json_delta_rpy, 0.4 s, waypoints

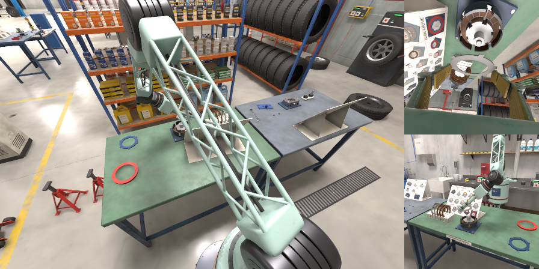R 927 -47 1040, 14 -71 -69, 98 18 1, 127. Base. Camera 55 179 1712, 66 -27 -71, -38 -93 0

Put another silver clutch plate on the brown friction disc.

{"arm": {"position": {"x": 2.8, "y": 42.4, "z": -58.4}, "rotation": {"roll": -3.8, "pitch": 0.0, "yaw": 0.5}, "grip": 0.68}}
